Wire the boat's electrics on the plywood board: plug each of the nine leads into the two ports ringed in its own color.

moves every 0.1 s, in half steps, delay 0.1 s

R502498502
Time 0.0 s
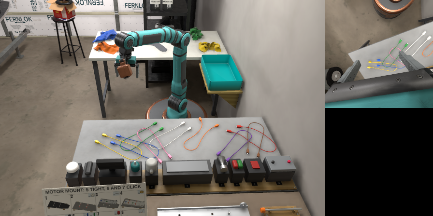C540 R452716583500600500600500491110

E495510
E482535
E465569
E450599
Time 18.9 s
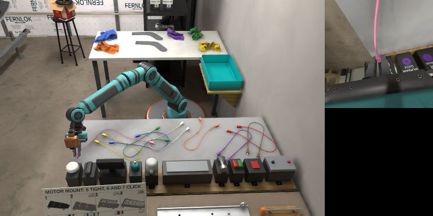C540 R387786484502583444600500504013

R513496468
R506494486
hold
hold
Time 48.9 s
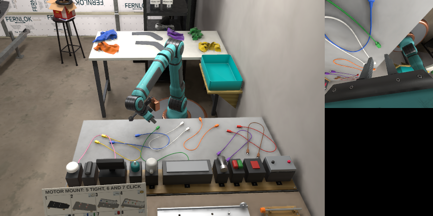C540 R492778551543584532440500580032

R503504500500498500500
hold
hold
hold
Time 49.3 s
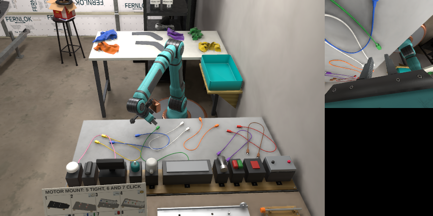C540 R493780550543584533438500579032

hold
hold
R503498500
hold
hold
R502498501
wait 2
R505498504500498500500
R508498506500494500500
R515498514498488503500
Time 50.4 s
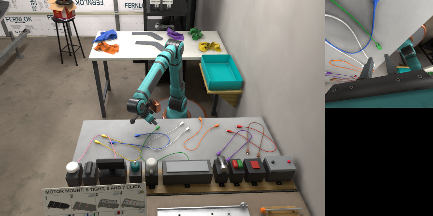C540 R493780550542584534438500578032

R522498520496482505500
R526498525494478508500
R527504524493480507500
R520524519499486501500
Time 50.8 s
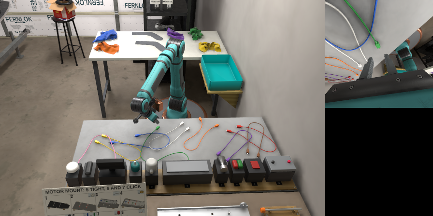C540 R497780554536586536429500571032

R513546513504492496500
R505570506509496492500
R506578503510498491500
R504562504509500492500
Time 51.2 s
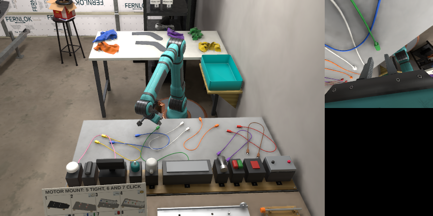C540 R499788556535585539426500567032

R503540503
hold
R501504501
hold
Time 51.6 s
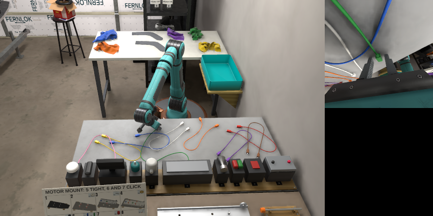C540 R499797556538582543426500567032

hold
R501498501500500500468
hold
hold
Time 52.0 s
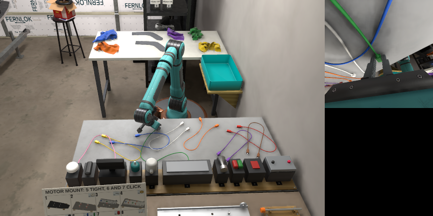C540 R499797556538582543426500567013

hold
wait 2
R501488501
R503476500499500501500
R507448496497502503500
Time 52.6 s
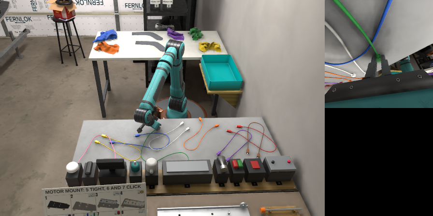C540 R499797556538582543426500567013

R517426492496510504500
R544414477499526501500
R573422461501542499500
R605448440503560494500
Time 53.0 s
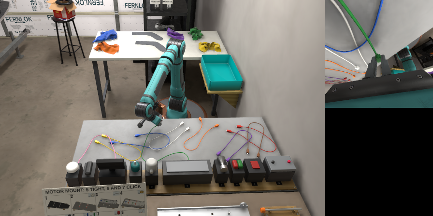C540 R504783553541583537433500574013

R623474428501574496500
R634490419499582497500
R637494417499584497500
R635496416497584497500
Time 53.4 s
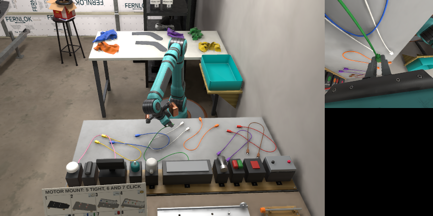C540 R526779539554582516473499596013

R632498415496586497500
R630498417496586498500
R629498415496586498500
R628498416496584499500
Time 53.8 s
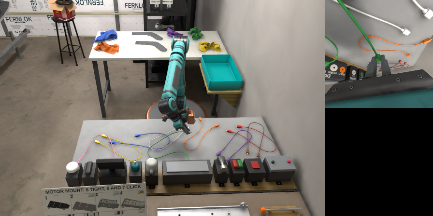C540 R548779525556582489520499598013

R626498417497584499500
R616496424497580499500
R606496431496574498500
R596496436496566498500
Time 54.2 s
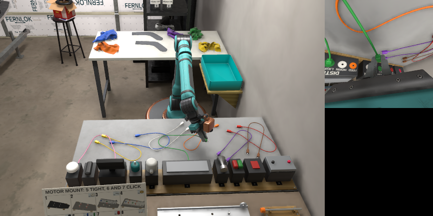C540 R573779508540582460572499570013

R589498440496562499500
R587498441497558500500
R585498438497558501500
R584500434498558499500
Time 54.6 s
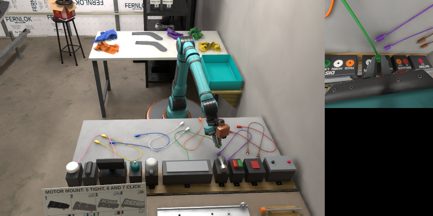C540 R588779498523582448591500541013

R575508434498552499500
R554526445498538500500
R532538460498524500500
R512536479
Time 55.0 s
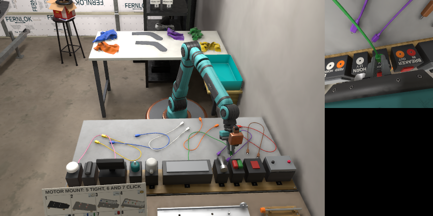C540 R603782485504582442600501507013

R502524492
R498510500
hold
hold
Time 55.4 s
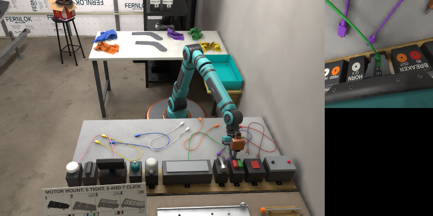C540 R604787483502581442600500504013

R498498502
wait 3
R496496502
hold
R496496504
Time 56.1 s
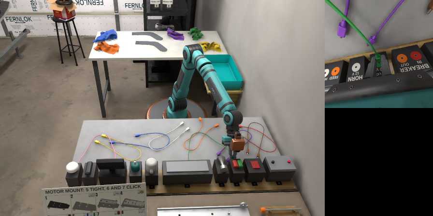C540 R604787483502581442600500504013

hold
R498496502
hold
hold
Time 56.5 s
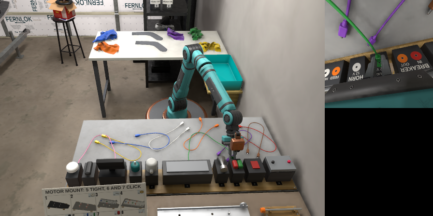C540 R604787483502581442600500504013

R496498498
R494498492
R494498488
R497498486
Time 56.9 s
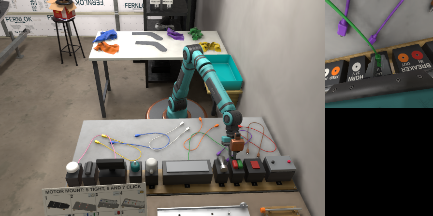C540 R603787482502581442600500504013

R499498484
R499496484
R499496482
R501496482
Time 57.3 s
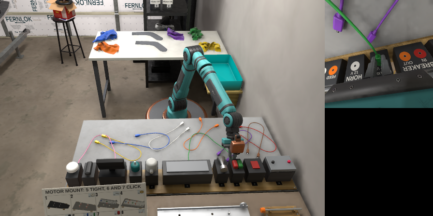C540 R603787478502582442600500504013

R501496484
hold
R500496490
R500496494
R500496498
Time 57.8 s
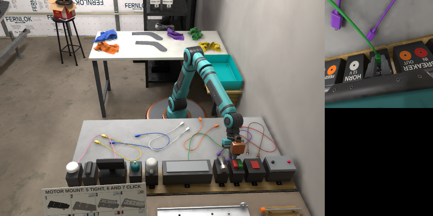C540 R603787478502582443600500504013

R500496502
R500496504
hold
hold
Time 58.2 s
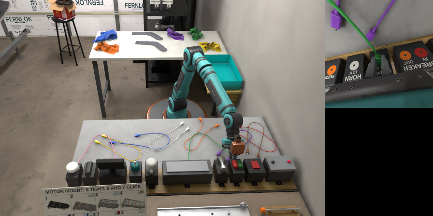C540 R603787478502582442600500504013

R500496502500500500519
hold
hold
hold
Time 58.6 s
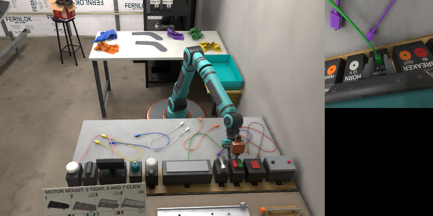C540 R603787478502582442600501504032

R498488502
R498472502
R502458506498502500500
R509454514498504500500
